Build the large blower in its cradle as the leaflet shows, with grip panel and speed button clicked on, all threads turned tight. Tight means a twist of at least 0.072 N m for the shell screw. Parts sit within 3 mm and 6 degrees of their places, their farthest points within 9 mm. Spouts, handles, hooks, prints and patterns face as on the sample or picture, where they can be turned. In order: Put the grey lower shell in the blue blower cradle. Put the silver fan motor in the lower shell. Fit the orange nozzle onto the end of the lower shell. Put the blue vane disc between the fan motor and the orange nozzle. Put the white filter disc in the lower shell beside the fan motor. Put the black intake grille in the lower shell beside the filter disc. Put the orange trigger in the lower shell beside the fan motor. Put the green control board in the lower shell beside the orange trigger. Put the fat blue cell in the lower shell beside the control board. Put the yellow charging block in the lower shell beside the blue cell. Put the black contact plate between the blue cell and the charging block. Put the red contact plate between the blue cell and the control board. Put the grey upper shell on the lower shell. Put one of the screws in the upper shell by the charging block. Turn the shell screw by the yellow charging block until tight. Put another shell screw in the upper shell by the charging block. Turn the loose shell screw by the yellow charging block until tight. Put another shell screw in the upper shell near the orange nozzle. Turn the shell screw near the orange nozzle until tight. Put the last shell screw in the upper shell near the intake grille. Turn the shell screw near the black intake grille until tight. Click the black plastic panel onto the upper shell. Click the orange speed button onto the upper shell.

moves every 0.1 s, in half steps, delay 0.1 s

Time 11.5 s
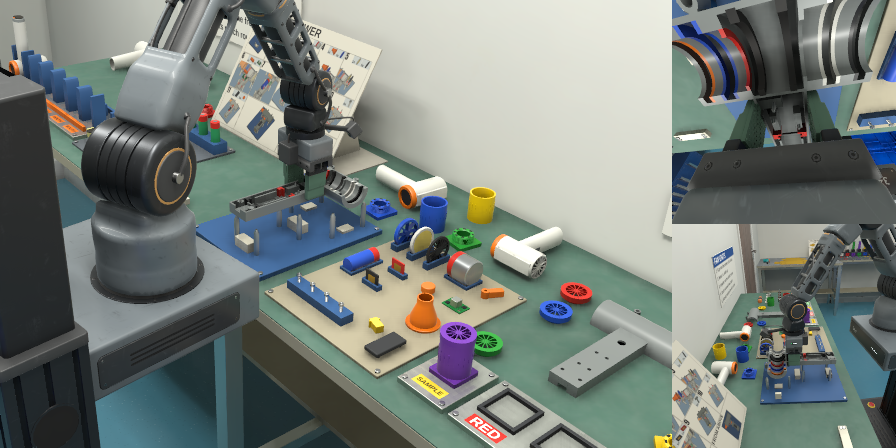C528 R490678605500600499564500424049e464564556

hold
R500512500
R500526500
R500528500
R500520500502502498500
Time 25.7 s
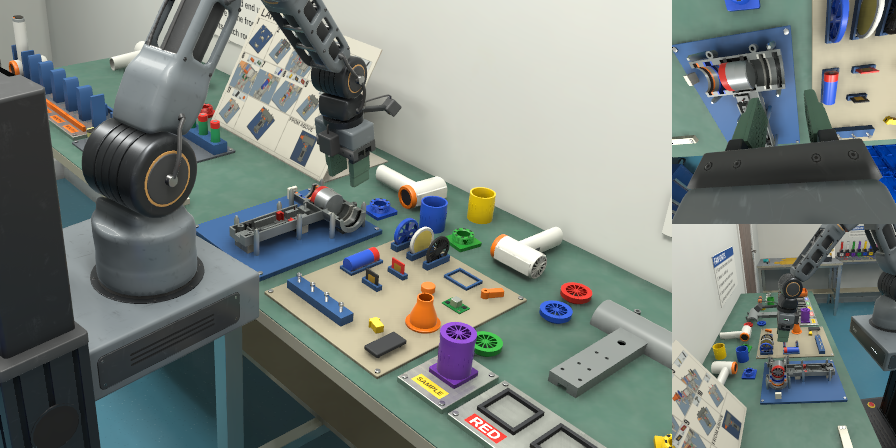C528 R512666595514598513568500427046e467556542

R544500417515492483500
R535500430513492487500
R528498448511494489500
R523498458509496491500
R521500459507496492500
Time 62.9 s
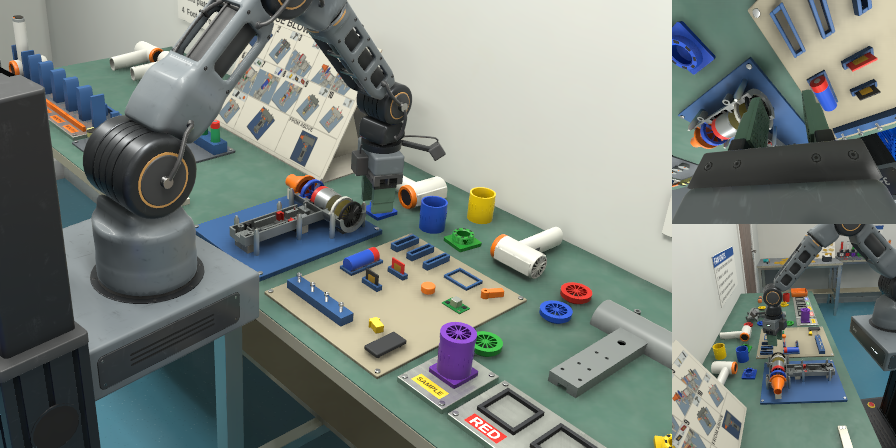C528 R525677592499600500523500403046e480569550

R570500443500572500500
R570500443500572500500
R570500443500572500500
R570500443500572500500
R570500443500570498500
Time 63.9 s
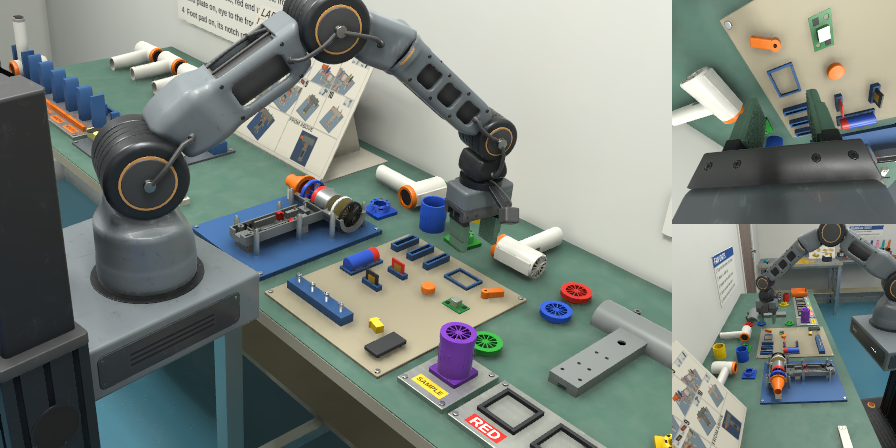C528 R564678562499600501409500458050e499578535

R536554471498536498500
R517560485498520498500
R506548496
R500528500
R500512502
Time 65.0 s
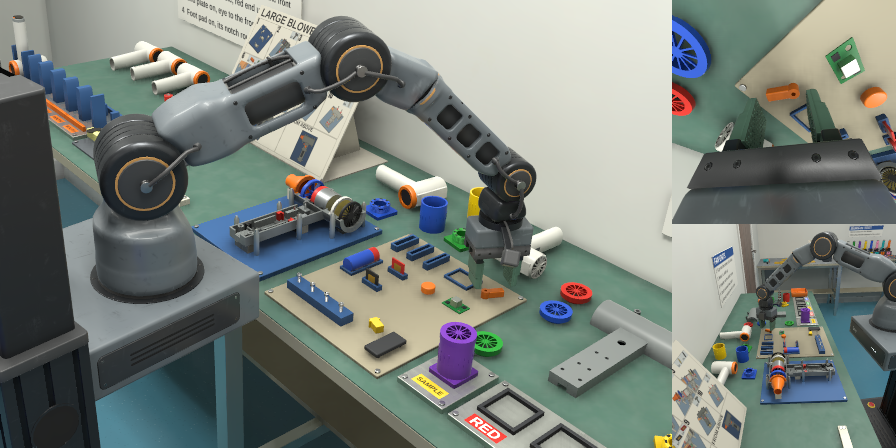C528 R571692556500600500402500481050e508591533

R500520500
hold
hold
hold
hold
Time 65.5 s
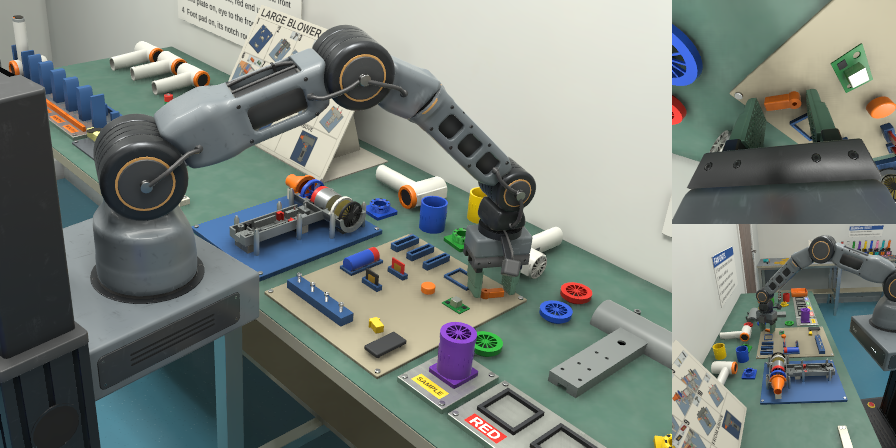C528 R571696556499600500402499480050e509594534

R500500500500498500496
hold
hold
hold
R500500500500500500496
hold
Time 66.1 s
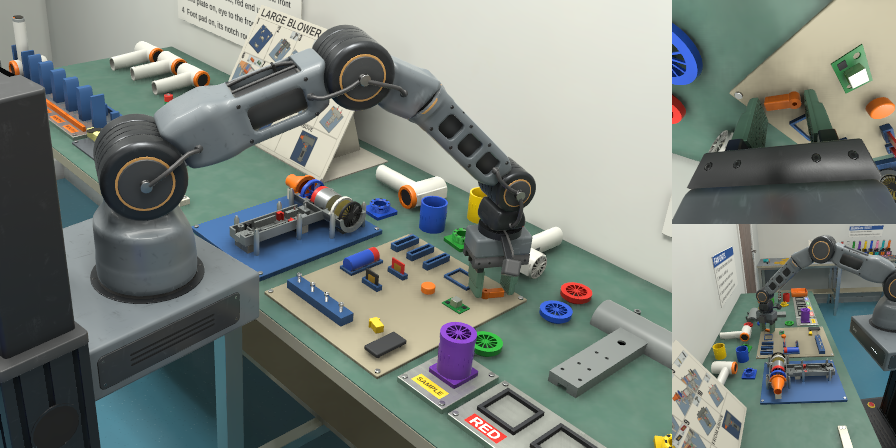C528 R571696556499600500402500479046e509594534

R500500500500500500496
hold
R500500500500500500496
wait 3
R500490500
R500470500
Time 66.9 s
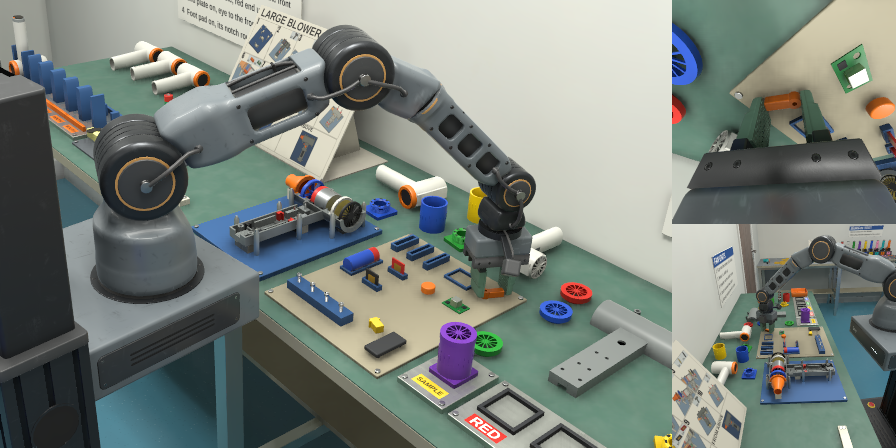C528 R571696556499600500402499479038e509594534

R498448502
R496428504500498500500
R481424515500486500500
R454434531500468500500
R432456545500454502500
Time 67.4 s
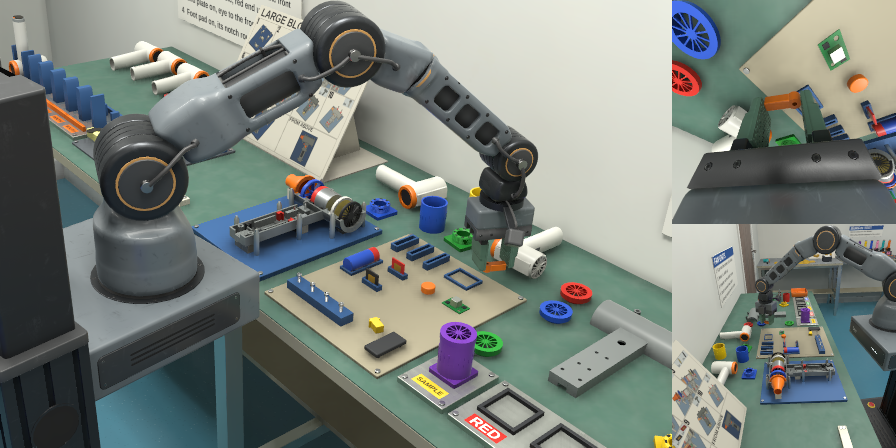C528 R570682558500600500403500474038e504584533

R420480552500444502500
R416496556500438500500
R413500558500438500500
R411500560500438502500
R413500558500438502500
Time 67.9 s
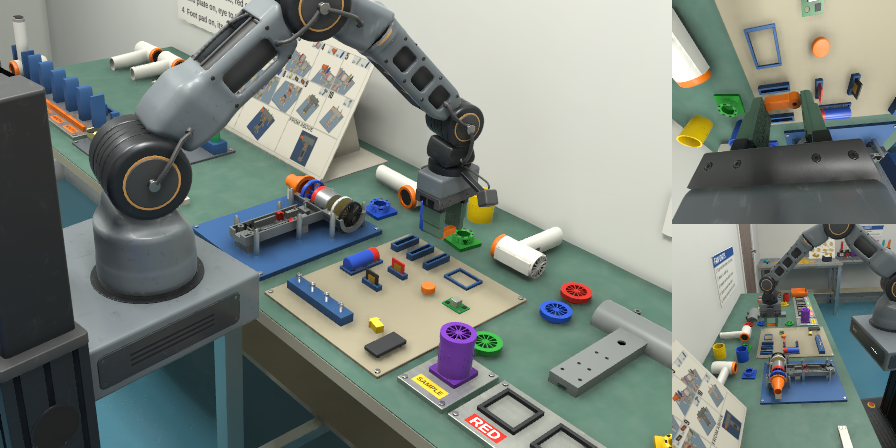C528 R548676571500600500429500429038e491571539

R413500558500438500500
R413500558500438500500
R411500558500438500500
R413500558502438502500
R413500558500440502500
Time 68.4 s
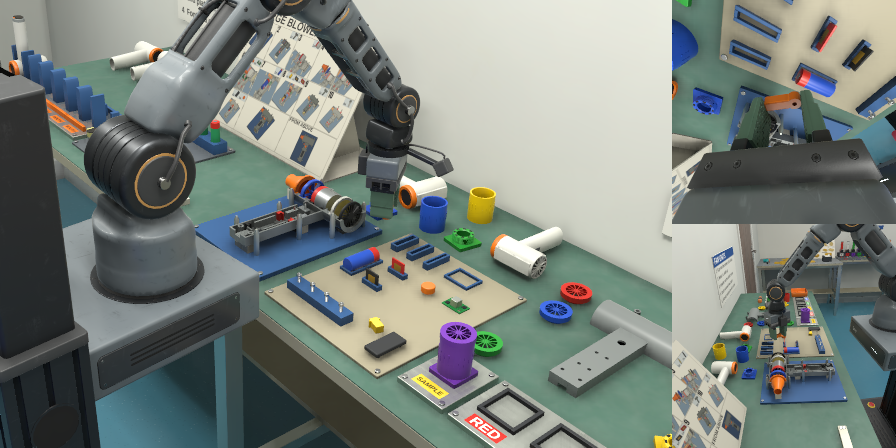C528 R524676587500600500481500402038e480566546

R413500560500438500500
R413500560500438500500
R414500556500438502500
R420506552500444502500
R430518547502450500500
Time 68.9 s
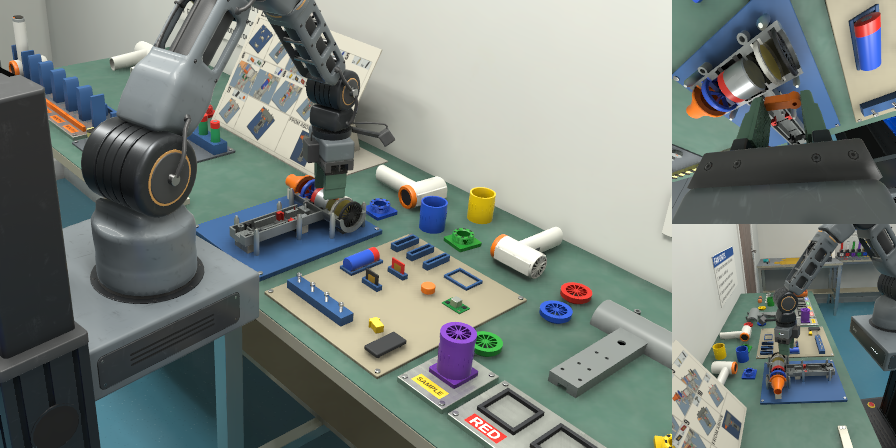C528 R500676602500600499539499408038e468564554

R449528536502462500500
R472534520500480500500
R489528507500494500500
hold
hold
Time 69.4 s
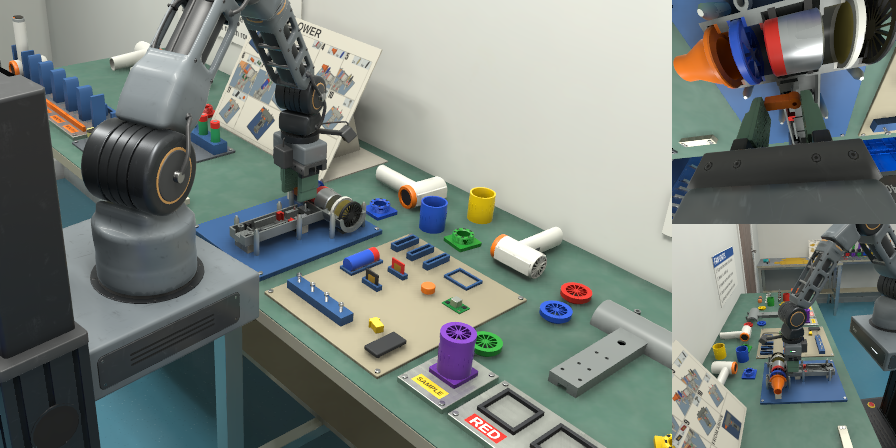C528 R488682610500600499564500423038e464568560

R500500500500500500500
hold
R500504500
R500508500500498500500
R500512500
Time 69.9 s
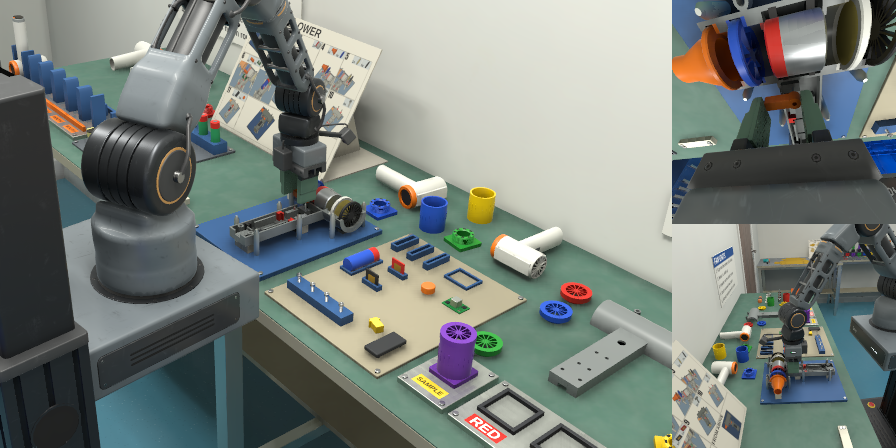C528 R488683610500600499564500423038e464568561

R500514500
R500514500
R500514500
R500510500
R502504500
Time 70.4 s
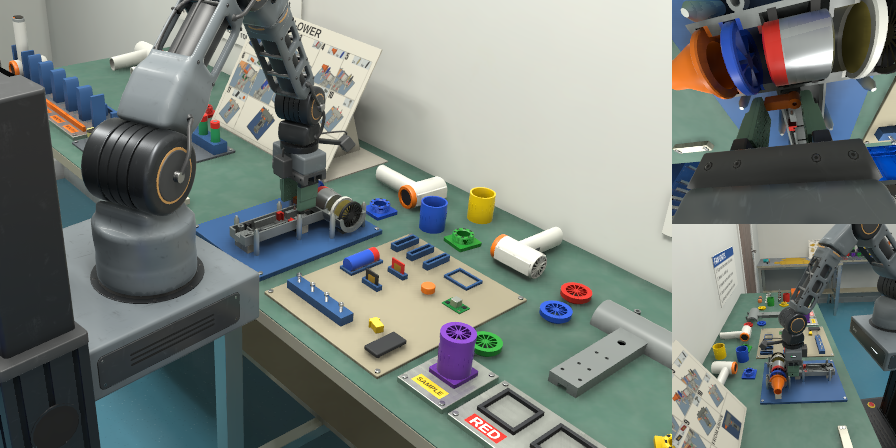C528 R488687610500600499565500424038e465570563

hold
hold
hold
R500502500500500500510
R500502500500500500507
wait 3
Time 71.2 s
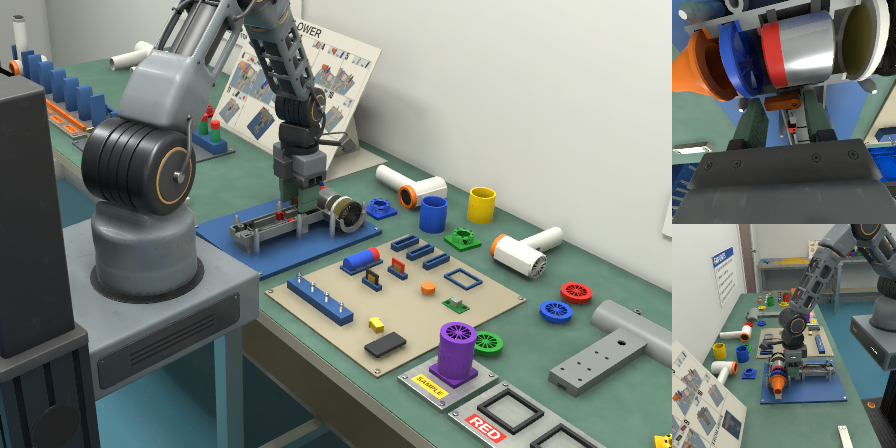C528 R488688610500600499565500424048e466571563

hold
R500492500
R500482500
R500476500
R500478500
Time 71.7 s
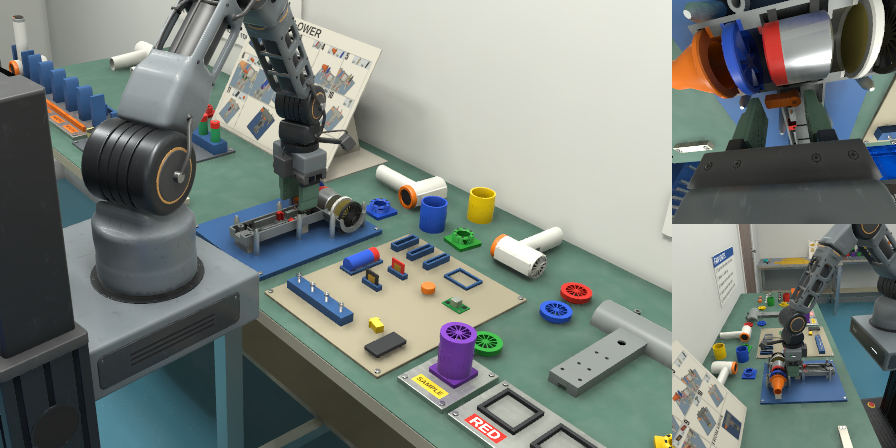C528 R488686610500600499565500424045e465570562

R500484500
hold
hold
hold
hold
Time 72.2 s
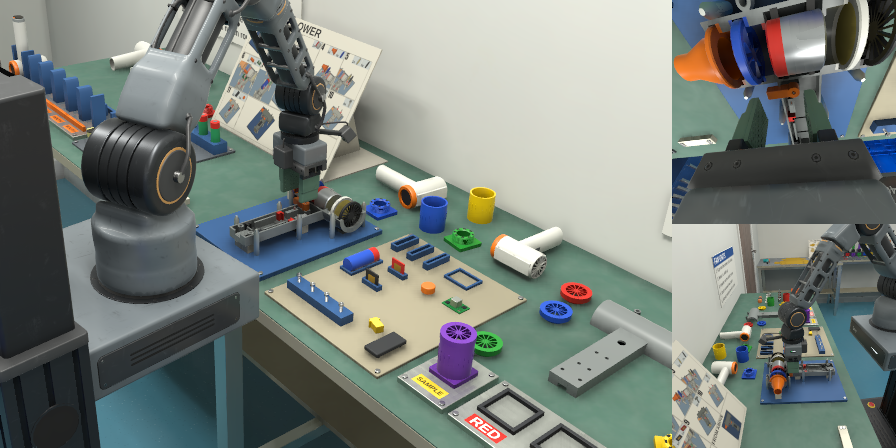C528 R488682610500600499565500424045e464568560

R502490496500500500496
R507482492
R522478478
R541480461
R558488442
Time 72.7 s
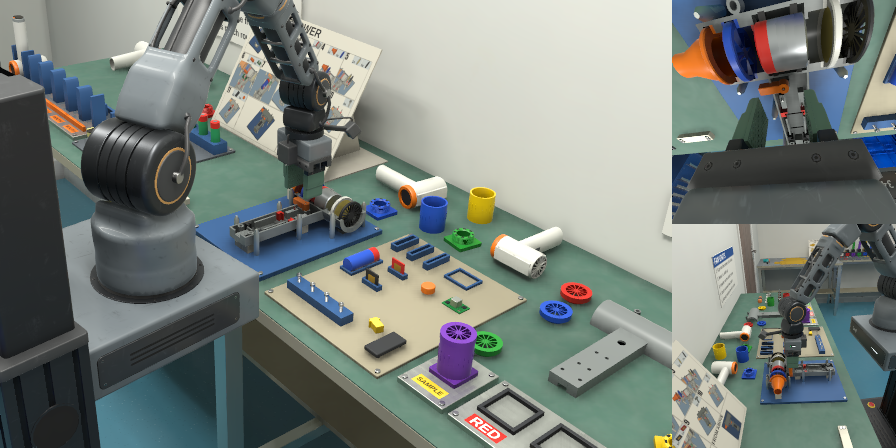C528 R491679607500600500565500424041e465566558

R571496431500500500496
R576500427
R578500426500500500496
R578498426
R578500426498500500496
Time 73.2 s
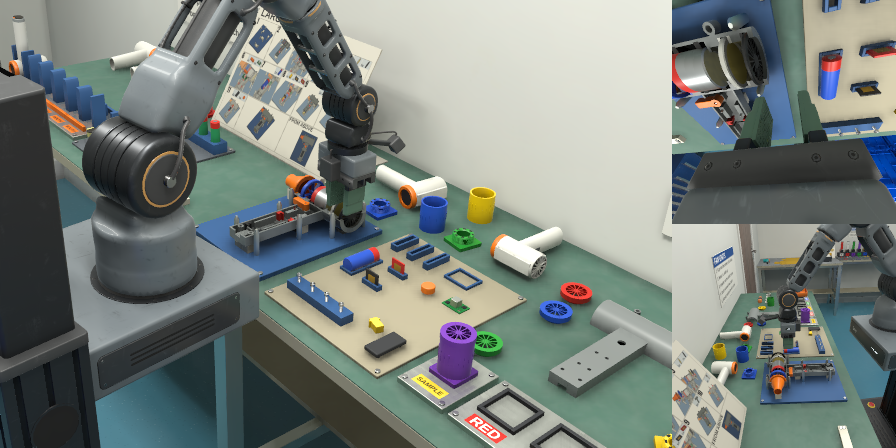C528 R511678588499600500565501424033e473563548

R578500426
R578500426500502500497
R576500425
R576500423
R578500426498500498500
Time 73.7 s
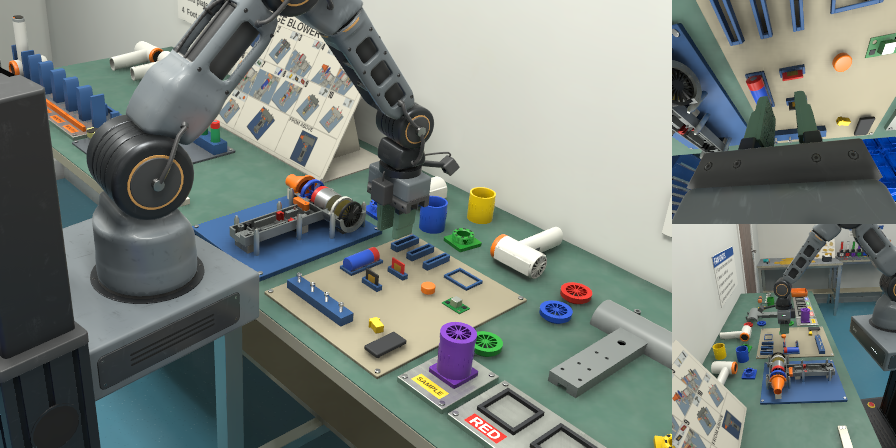C528 R532677568498600501564501423026e484564539

R578502426
R576506427
R571516431
R554540448
R534560468
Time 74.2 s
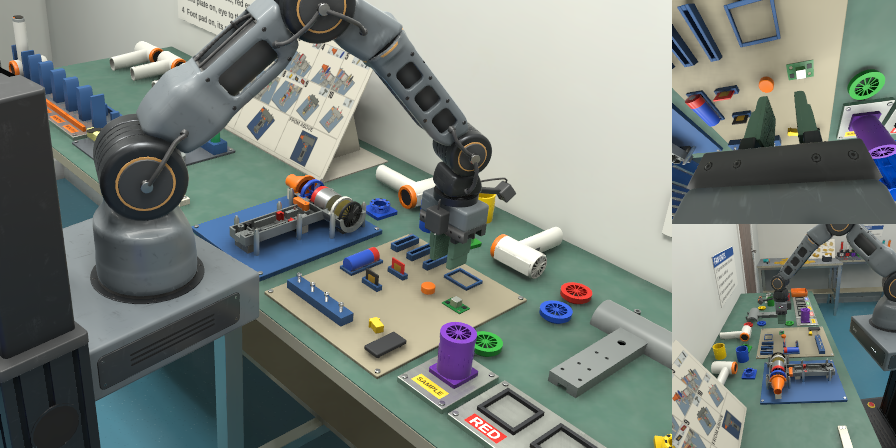C528 R553680549499600500564501423026e494570529

R515558485
R504544496
R500522500
hold
hold
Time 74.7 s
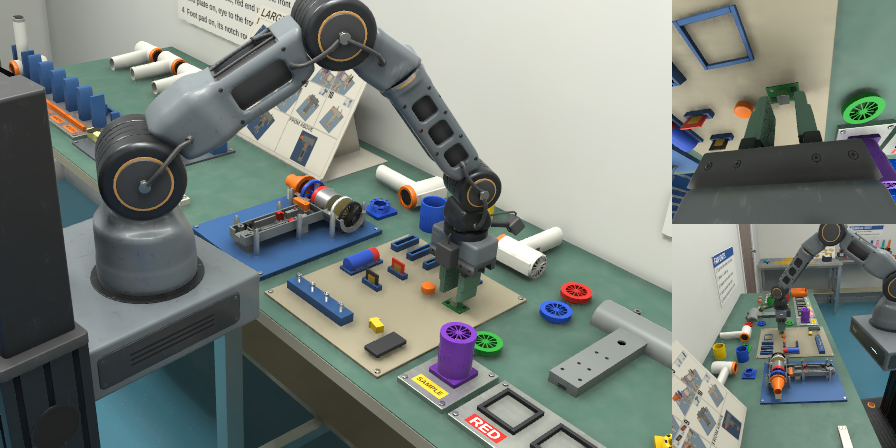C528 R556692546499600500564501423026e502578529

hold
hold
R500510500
R500520500
R500524500
R500520500
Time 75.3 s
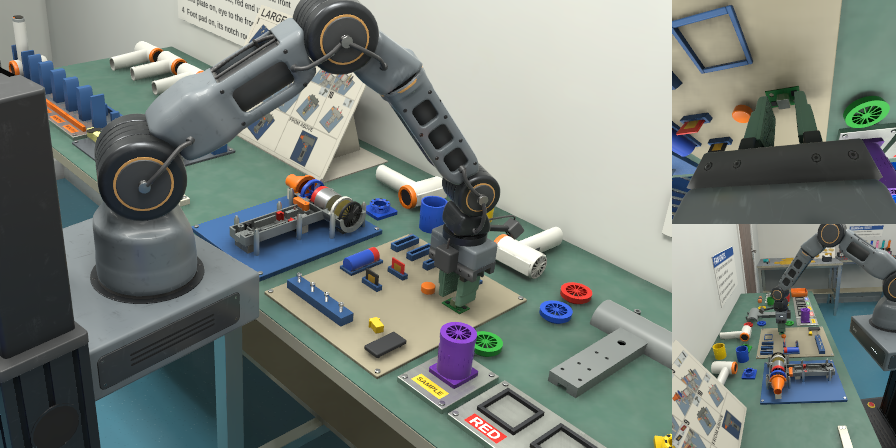C528 R556694546499600500564500423026e503580529

hold
hold
hold
R500500500500498500496
hold
hold
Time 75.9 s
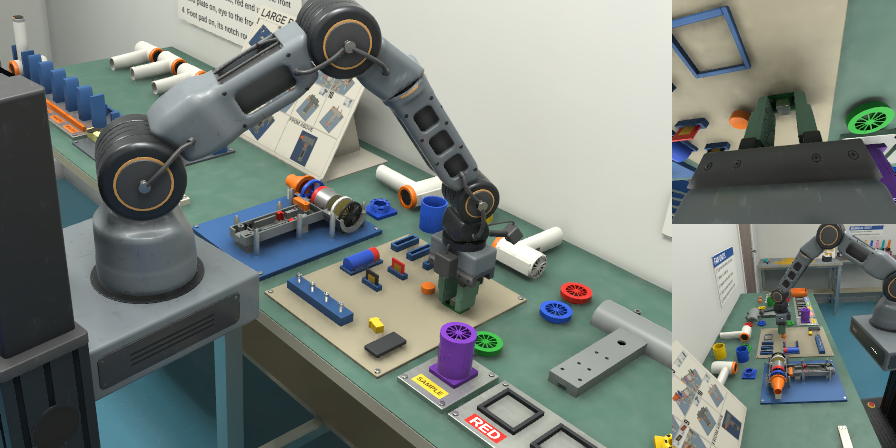C528 R556696546499600500565500424026e504581529

R498500500500502500496
hold
R500500502500500500496
hold
R500500500500500500496
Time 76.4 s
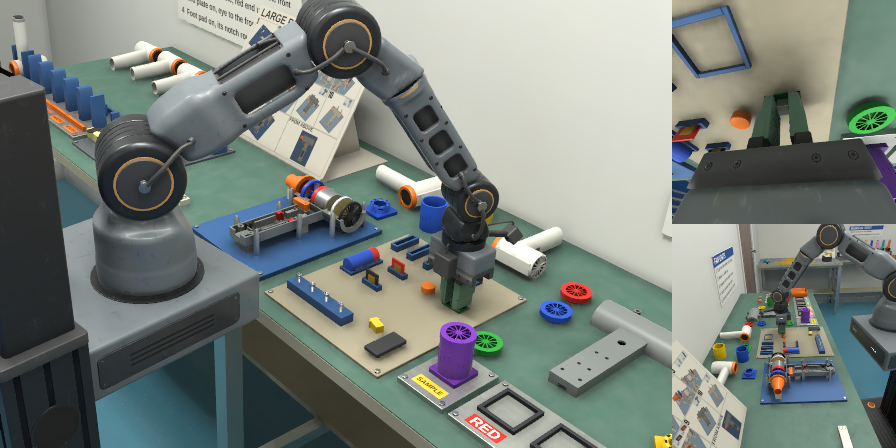C528 R556696546499600500564500423014e503581529

hold
hold
R500490500
R500470500500500500506
R500446502
R498426504
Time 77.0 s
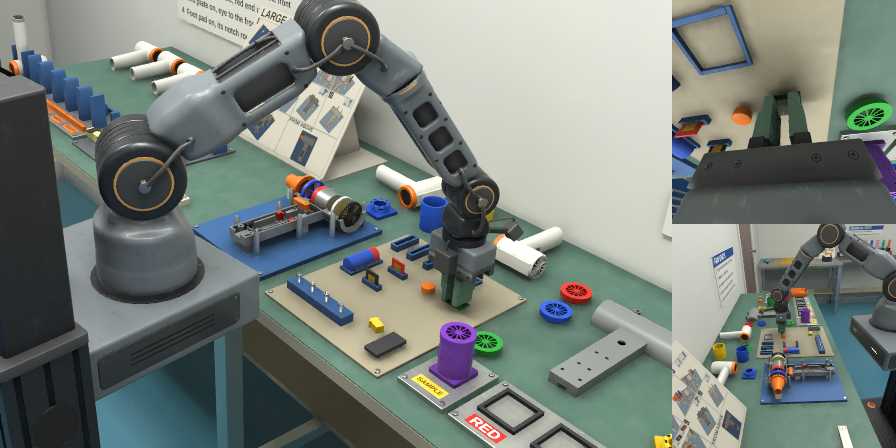C528 R555693546499600500564500423013e502579529

R481424517
R455436537
R436458555
R427482565
R421496568
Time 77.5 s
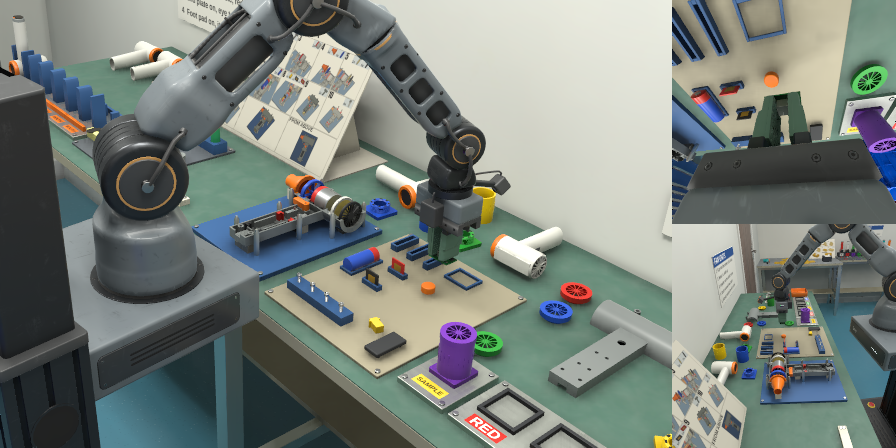C528 R547676553500600500564500423013e491567530

R419500568
R419500568
R421500568
R421502568
R419500568
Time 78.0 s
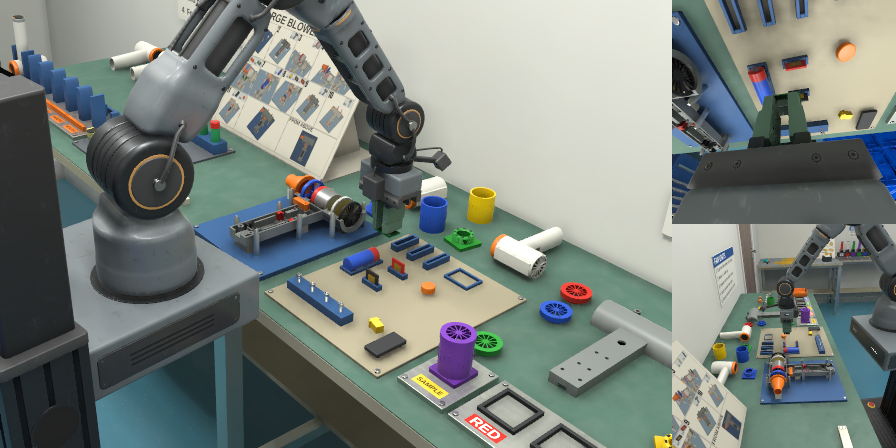C528 R525676572500600499564500423013e480562539

R419500568
R421500568
R421500570
R421500570
R425508565
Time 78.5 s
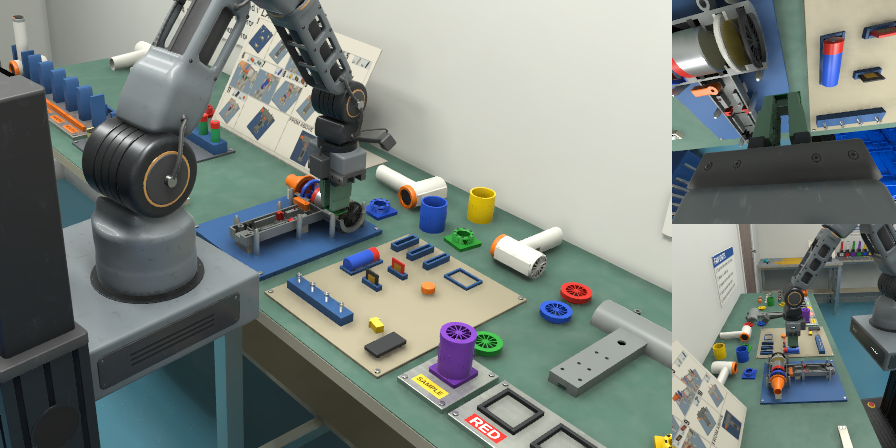C528 R503676590500600499564499423013e469560547

R434520555
R453530541
R474534522
R491528509
R498514504
